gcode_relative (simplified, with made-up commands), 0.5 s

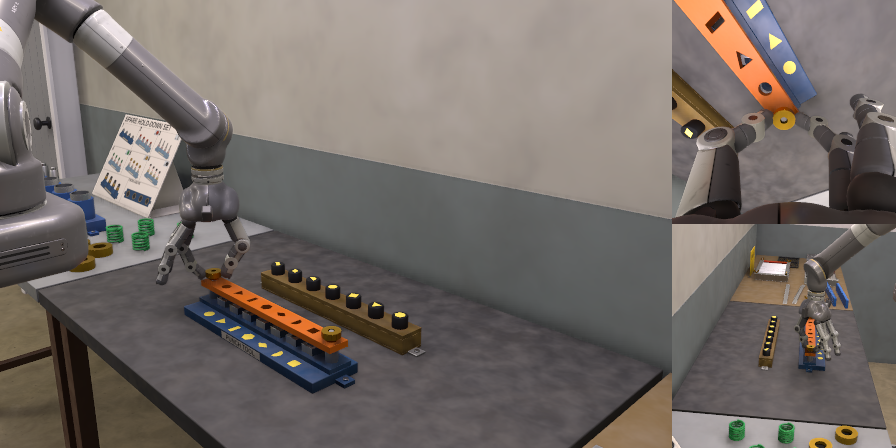R 470 98 941, 0 0 -100, -78 63 0, 26, tips 0 -26 176, 30 95 177, 0 23 178, -30 95 176. Camera -182 -915 1382, 67 69 -29, 71 -70 0

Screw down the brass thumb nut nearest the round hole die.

G91 G1 X0.1 Y-0.1 Z0.0 A0.0 B0.0 C-3.4 S35.7
M100 (thumb) 0.0 -6.1 0.7
M100 (index) 0.0 15.6 -8.6
M100 (middle) 0.0 6.8 0.8
M100 (ring) 0.0 16.4 -9.2
